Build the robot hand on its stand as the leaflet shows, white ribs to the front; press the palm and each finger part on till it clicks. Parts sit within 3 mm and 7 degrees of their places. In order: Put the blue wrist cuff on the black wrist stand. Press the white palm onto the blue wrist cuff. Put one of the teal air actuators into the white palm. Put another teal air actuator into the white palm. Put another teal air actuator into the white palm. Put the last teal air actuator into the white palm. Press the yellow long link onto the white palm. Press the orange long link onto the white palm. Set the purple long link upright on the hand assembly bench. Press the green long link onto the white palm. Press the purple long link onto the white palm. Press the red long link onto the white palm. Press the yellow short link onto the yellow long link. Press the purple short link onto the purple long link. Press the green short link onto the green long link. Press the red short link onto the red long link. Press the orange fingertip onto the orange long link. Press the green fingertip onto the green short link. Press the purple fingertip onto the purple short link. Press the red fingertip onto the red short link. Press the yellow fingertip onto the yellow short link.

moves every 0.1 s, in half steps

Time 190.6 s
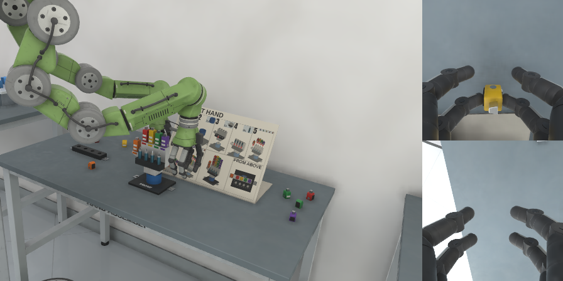C521 R491630521500600500554500584041t519471646i518529647m482528646r482472646e422586493 L455656633501600501546499589043t518529646i518471646m482483644r482517644e391578592

R530532396500536500500 L498424487500432500500
R535536387500542500500 L497420482500418500500e495486490
R536538381498544499500 L495422475498410499500e494488487
R535540385498544499500 L495426469497410501500
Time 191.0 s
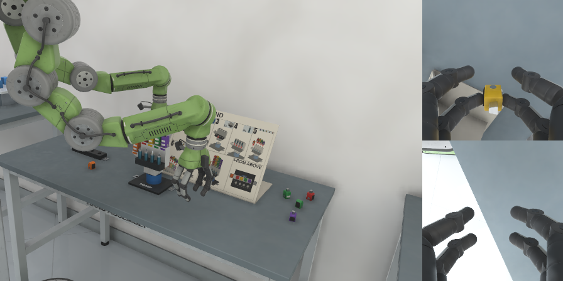C521 R498638498499600501576500565042t519471646i518529647m482529646r482471646e423589488 L455640629501600501490499600043t518529646i518471646m482483644r482517644e388576589

R528546400498540499500 L496430461497410501500
R523552421498534499500 L494432454499410502500
R514548450498522499500 L493434451497408501500
R506538477499512497500 L493434449497408501500
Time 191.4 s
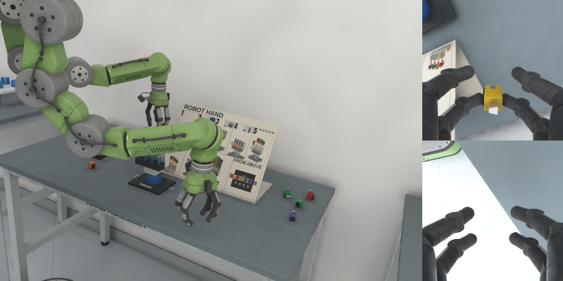C521 R503648484499600501588501548042t519471646i518529647m482529646r482471646e427592485 L454626619500600501433499574043t518529646i518471646m482483644r482517644e386572584

R499520496 L495436452497408501500
R498506499499502497500 L493436449497408501500
L493436449497408501500
R497498501 L493436449497412501500
